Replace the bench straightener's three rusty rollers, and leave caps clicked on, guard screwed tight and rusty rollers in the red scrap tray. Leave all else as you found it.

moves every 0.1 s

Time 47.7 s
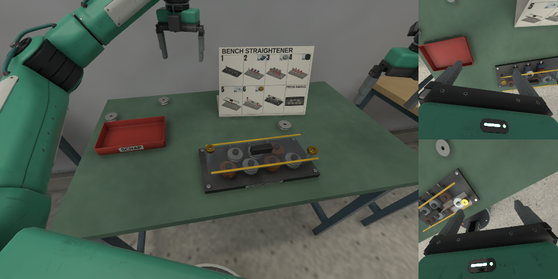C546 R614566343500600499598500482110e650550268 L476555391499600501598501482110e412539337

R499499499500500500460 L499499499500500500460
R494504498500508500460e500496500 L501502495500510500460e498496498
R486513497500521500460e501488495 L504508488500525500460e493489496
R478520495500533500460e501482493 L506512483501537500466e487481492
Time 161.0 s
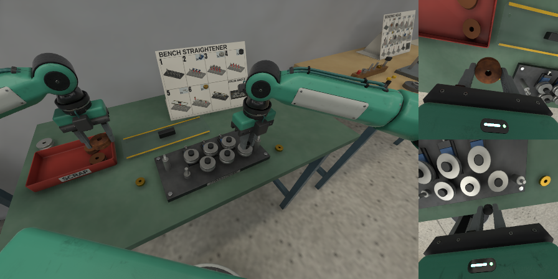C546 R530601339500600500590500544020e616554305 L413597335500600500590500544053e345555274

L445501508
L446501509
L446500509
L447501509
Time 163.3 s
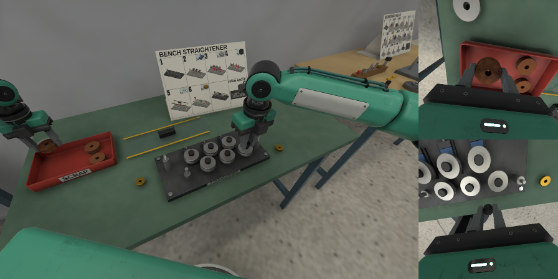C546 R530601339500600500590500544020e616554305 L358615344500600500590500544053e341559253

L505530497500499500500
L502530498
L501523499
L501515499
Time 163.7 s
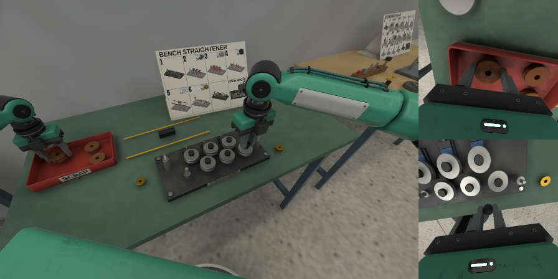C546 R530601339500600500590500544020e616554305 L359628343500600500590500545053e341559254

L501506499
hold
hold
hold
L500501498501500500514
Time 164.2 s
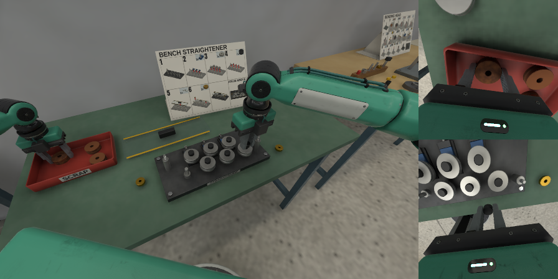C546 R530601339500600500590500544020e616554305 L359630344500600500590500545053e341559255

L500501498501500500511
hold
L501499499
L501493499
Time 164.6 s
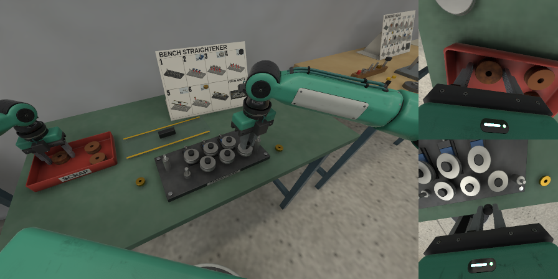C546 R530601339500600500590500544020e616554305 L359630343500600500590500545064e341559254

L501482499
L501472499
L500467499
L492471505500500500508
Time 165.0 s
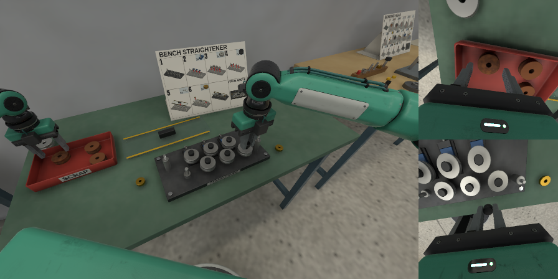C546 R530601339500600500590500544020e616554305 L358619344500600501590500545064e341559253

L479482513
L468493520
L463500522
L462503523
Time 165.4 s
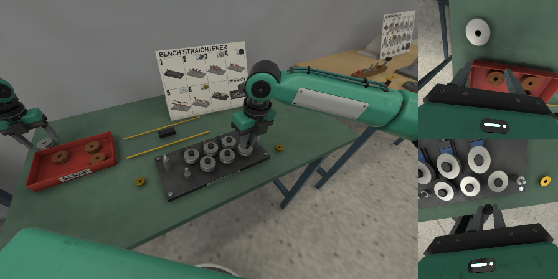C546 R530601339500600500590500544020e616554305 L344617352500600500589500545072e341558259

L463503522
L468502519
L475502515
L484501510
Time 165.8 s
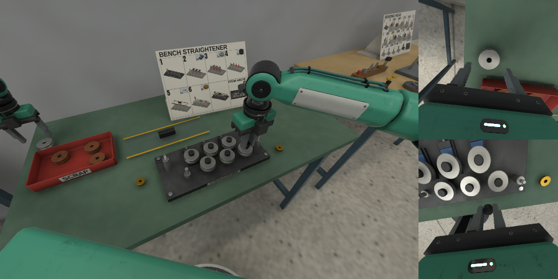C546 R530601339500600500590500544020e616554305 L331618360500600500589500545072e343558268

L493499504
hold
hold
hold
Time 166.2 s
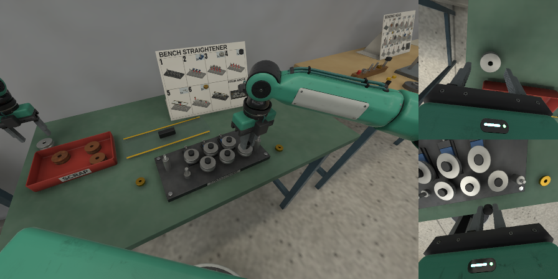C546 R530601339500600500590500544020e616554305 L330618361500600500589500545072e344558269

L503508499
L505516499500501500500
L505519499
L503518499
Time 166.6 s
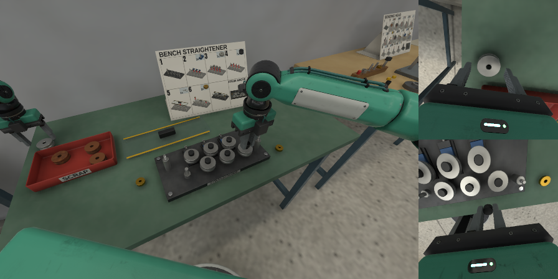C546 R530601339500600500590500544020e616554305 L332625361500600500590500544072e344558269

L502517499
L501514499
L501508499
hold
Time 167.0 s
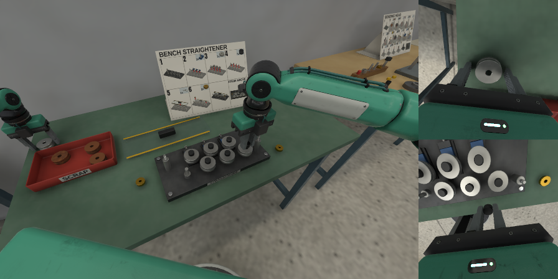C546 R530601339500600500590500544020e616554305 L332631361500600500590500544072e344559270

hold
L500498499501500500468
hold
L501498499
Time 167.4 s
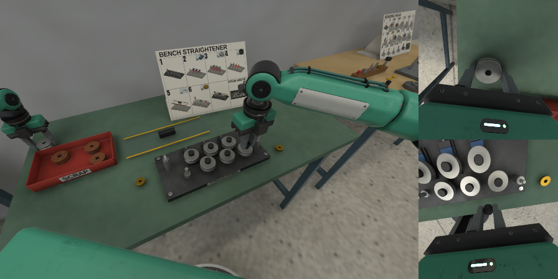C546 R530601339500600500590500544020e616554305 L332631361500600501590500544053e344559270

hold
L501496499
L501484499
L501471499500500500500
L501465498
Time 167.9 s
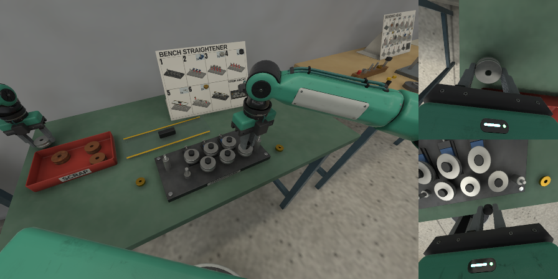C546 R530601339500600500590500544020e616554305 L332625361500600501590500544053e344558269

L501468498
L501479499
hold
hold
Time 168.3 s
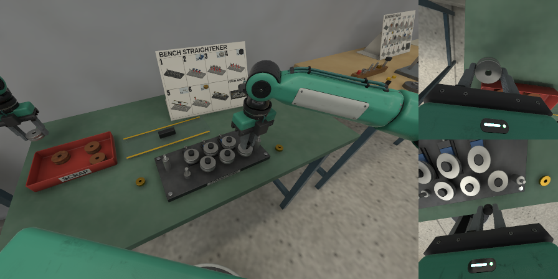C546 R530601339500600500590500544020e616554305 L332617361500600500590500544053e344558269

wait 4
L501498498
hold
hold
hold
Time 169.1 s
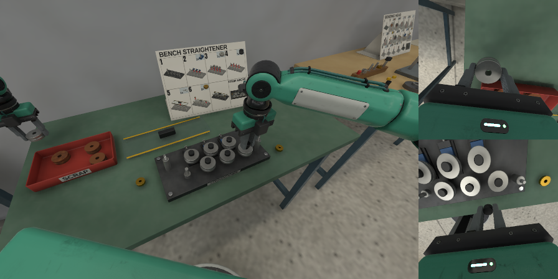C546 R530601339500600500590500544020e616554305 L332617360500600500590500544053e344558268

L510486496
L521474494
L534468491
L543469488
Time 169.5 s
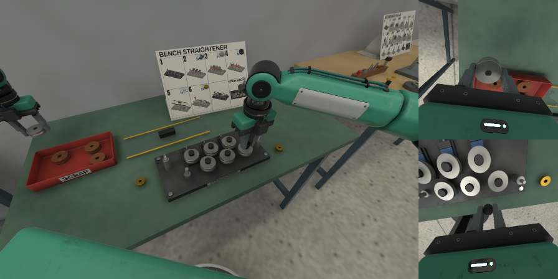C546 R530601339500600500590500544020e616554305 L342608358499600501590500544053e343557266

L548475486
L551481486499500499500
L554487485
L554492486
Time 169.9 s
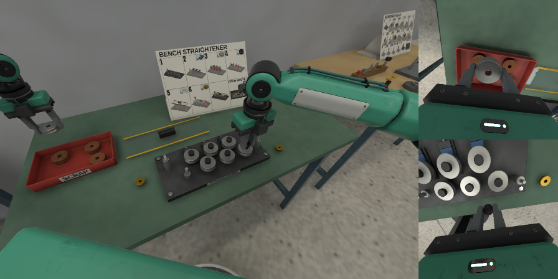C546 R530601339500600500590500544020e616554305 L364601353500600500590500544053e342557263

L555495485
L555496485
L555497485
L556497485
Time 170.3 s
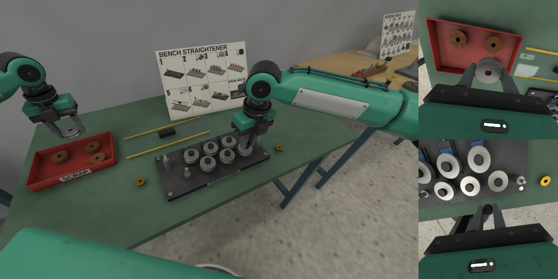C546 R530601339500600500590500544020e616554305 L387600347500600501590500544053e343557266

L555497485
L555497485
Re499501500 L555497485e509496527
L556497485499500500500e512495530
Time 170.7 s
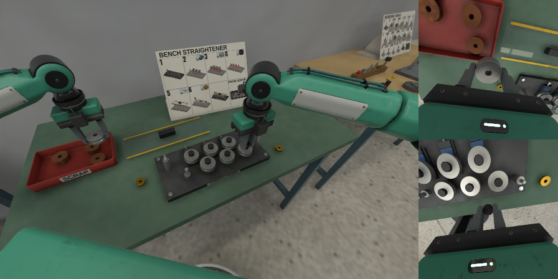C546 R530602339500600500590500544020e616555305 L410601342500600501590500544053e345557274

L555497485e515496534
L555497485e517498537
L555496485e519496538
L555496485e524493541
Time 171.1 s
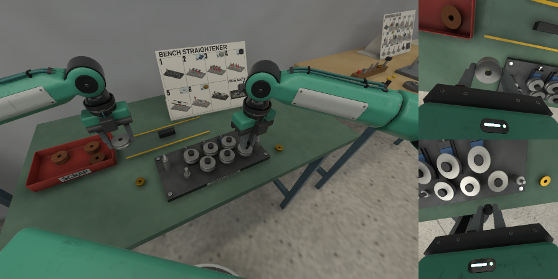C546 R530601339500600500590500544020e616554305 L433599336500600500590500544053e352555289

L555497485
L555497485
L555498484500500500500
L554499485
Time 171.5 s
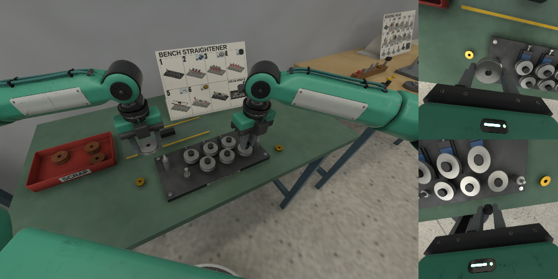C546 R530601339500600500590500544020e616554305 L456599330500600500590500544053e365553308

L552502485e543495540
L548505486e542498535
L543512488e539502530
L537519489
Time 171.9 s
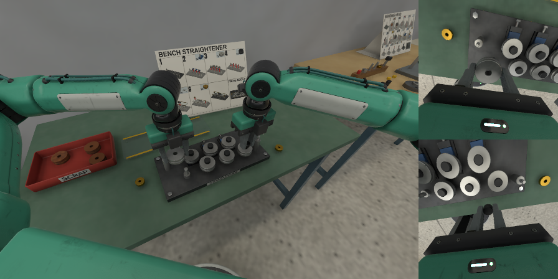C546 R529601339500600500590500544020e615554305 L475603326500600500590500544053e382551324

L524522493
L512520496
L504512498
hold
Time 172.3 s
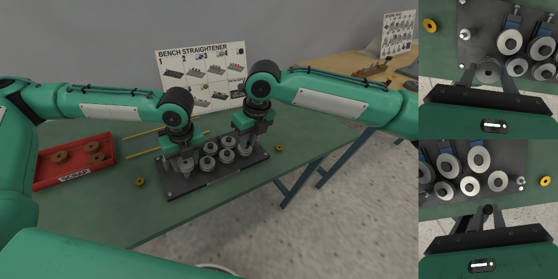C546 R529601339500600500590500544020e615554305 L480611324500600500590500544053e388555328

hold
hold
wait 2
L499498499
hold
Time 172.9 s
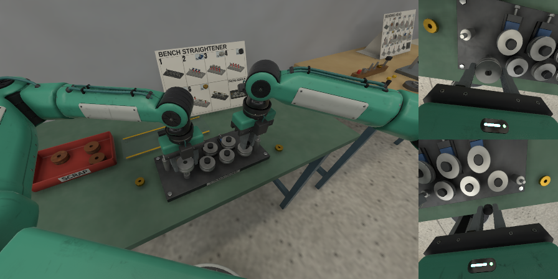C546 R529601339500600500590500544020e615554305 L480611324500600500590500544053e388555328

hold
L500498499
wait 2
L500503499
L500507499
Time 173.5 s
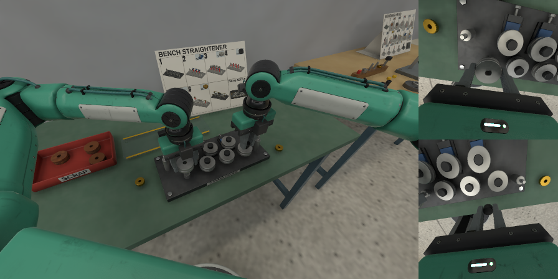C546 R529601339500600500590500544020e615554305 L479612324500600500590500544053e388556328

L500508499501500501500
L501507499
L501507498
L500506498
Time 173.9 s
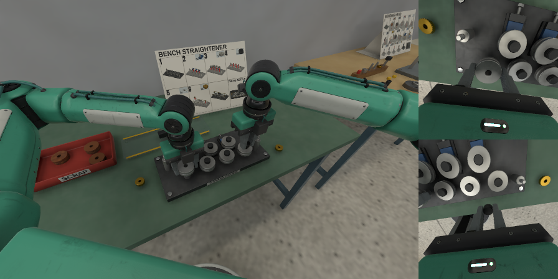C546 R529601339500600500590500544020e615554305 L480616324499600501590500544053e388558328

L500503499
hold
hold
L500505499500500500500
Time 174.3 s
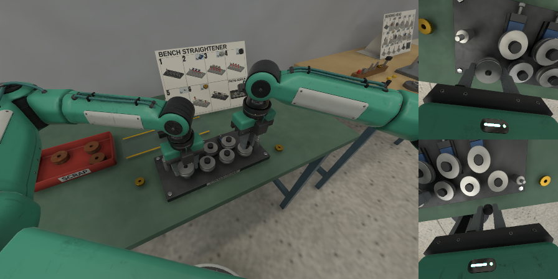C546 R529601339500600500590500544020e615554305 L480617324500600501590500544053e388559328

L500511499
L500511500
L500508499
hold
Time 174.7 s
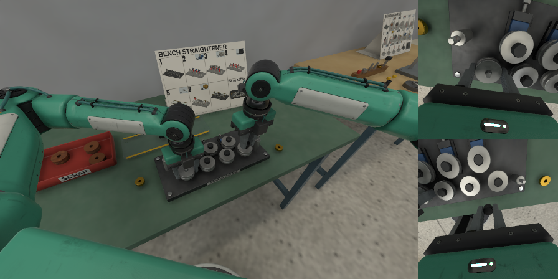C546 R529601339500600500590500544020e615554305 L479621324500600500590500544053e388561328

L500501499500500500515
L500501500500500500509
hold
L500499499
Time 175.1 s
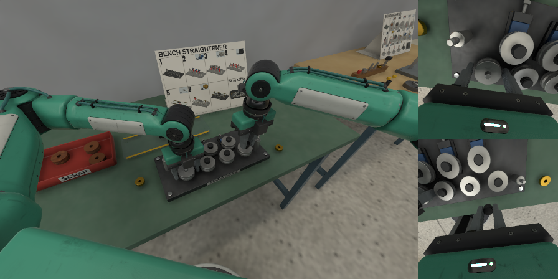C546 R529601339500600500590500544020e615554305 L479622325500600500590500544062e388562328

L500496498
L501486498
L500474499e501484501
L497466500
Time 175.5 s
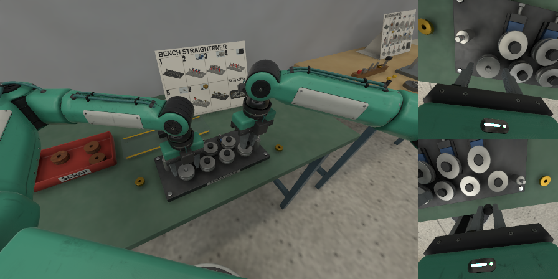C546 R529601339500600500590500544020e615554305 L479614325500600500590500544062e388558328

R498499498 L491464500
R485501495 L478465503
R470504491 L465468506
R456506488e467499518 L455476508
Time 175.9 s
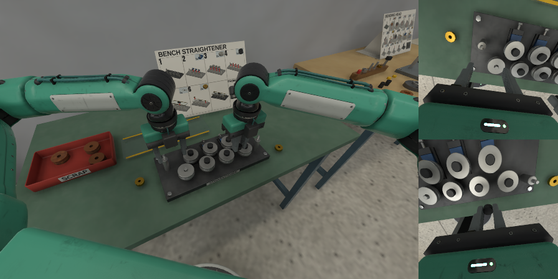C546 R521602336500600500590500544020e610555308 L468600327500600501590500544062e379552322

R449507486 L450485508
R446507485 L449493509
R447508485 L449498510500500500500
R448507486 L450501510
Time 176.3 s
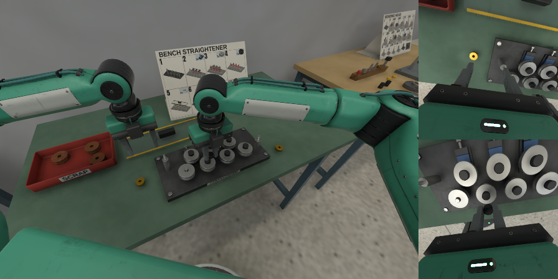C546 R498606330500600500590500544020e592555316 L446598331500600500590500544062e361553304

R451507486 L452504508
R460505488 L461505506
R471504491 L472505504
R485502495 L486502503
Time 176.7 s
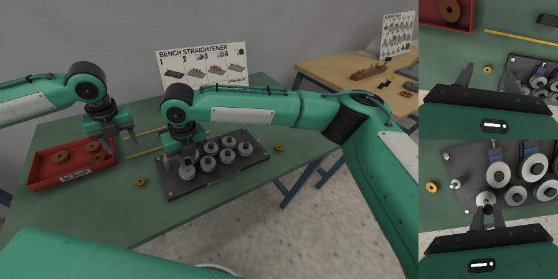C546 R482608326500600500590500544020e576557320 L431601333500600500590500544062e352555289

R496500498 L497500501
hold
hold
R500499498
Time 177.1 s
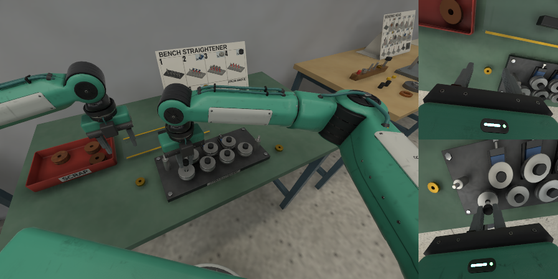C546 R482609326500600500590500544020e574557320 L431601333500600500590500544062e351555288

hold
hold
R501499498
hold
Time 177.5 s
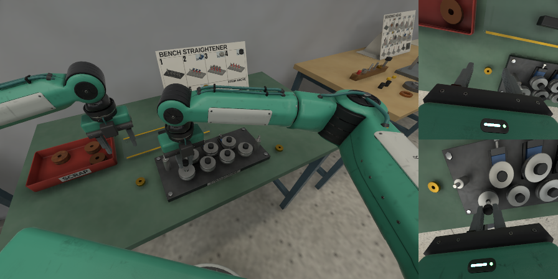C546 R482609326500600500590500544020e574557320 L431601333500600500590500544062e351555288

hold
hold
R500506499500501500500
R501513500e499505500
R501514500
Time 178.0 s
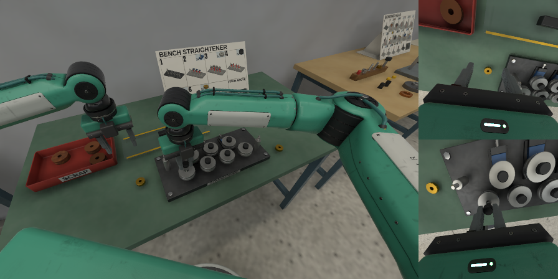C546 R481612326500600500590500544020e574559320 L431601334500600500590500544062e351556288

R501512499501500500500
R501511499
R500509499
R501509499
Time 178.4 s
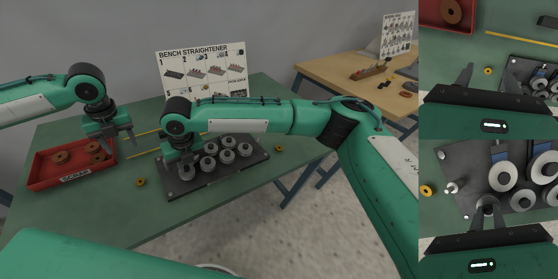C546 R482617326500600500590500544020e574561320 L431601334500600500590500544062e351556289

R501508499
hold
hold
R500504499500500499515 L506503510500511500478
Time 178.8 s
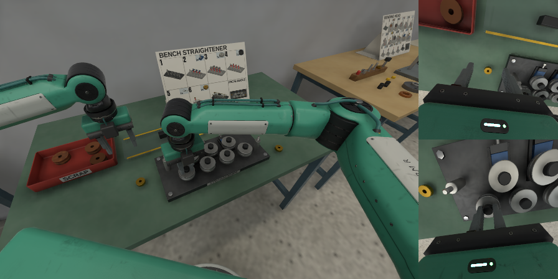C546 R481617326500600501590500544020e574562320 L431601334500600501590500544062e351556289

R500503499500500500514 L512507521500523500500e512499520
L517511531500533500500e517499528
R501499500500500500500 L519512536500539500500
R501490499 L520514537500541500500
